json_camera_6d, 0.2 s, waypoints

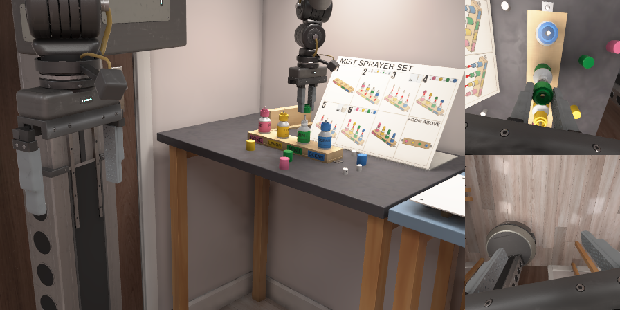R -183 37 609, -1 96 29, -52 24 -82, 110. L 218 -140 1524, -1 96 29, -83 16 -54, 27. Base. Camera 447, 1 -96 -29
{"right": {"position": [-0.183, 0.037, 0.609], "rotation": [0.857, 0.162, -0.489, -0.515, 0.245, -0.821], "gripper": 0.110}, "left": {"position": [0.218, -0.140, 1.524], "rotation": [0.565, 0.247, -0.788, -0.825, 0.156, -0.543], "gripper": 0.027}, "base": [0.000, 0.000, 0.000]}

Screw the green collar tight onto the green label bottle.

{"right": {"position": [-0.183, 0.037, 0.610], "rotation": [0.857, 0.162, -0.489, -0.515, 0.245, -0.821], "gripper": 0.110}, "left": {"position": [0.217, -0.132, 1.527], "rotation": [0.565, 0.247, -0.788, -0.825, 0.155, -0.543], "gripper": 0.000}, "base": [0.000, 0.000, 0.000]}
